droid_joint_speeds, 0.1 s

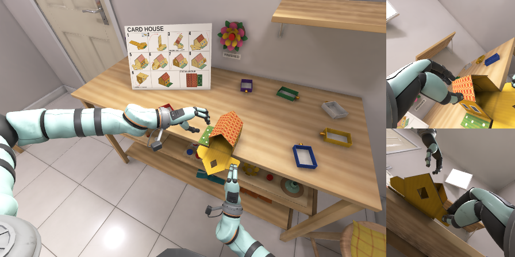R joints 23 5 -58 65 -97 -89 157, 467 15 2, 99 11 -5, 5 1 100, 0, tips 12 32 104, 14 42 105, 4 42 105. L joints 56 75 -65 116 -2 -1 82, 510 135 138, 33 -51 -80, -51 61 -60, 30, tips 13 -18 105, 18 -60 106, 3 -60 105. Torso joints 209. Base. Camera 160 29 548, 61 24 -75, 31 -95 -5

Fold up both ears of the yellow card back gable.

[0.00, 0.00, 0.00, 0.00, 0.00, 0.00, 0.00, 1.00, 0.000, 0.000, 0.000, 0.000, 0.000, 0.000, 0.000, 0.000, 0.000, -1.85, -0.94, 1.82, -0.33, -0.41, 1.06, -1.06, 0.68, 0.000, -0.012, -0.005, 0.000, 0.000, 0.000, 0.000, 0.000, 0.000, 0.000, 0.000, 0.000, 0.00]
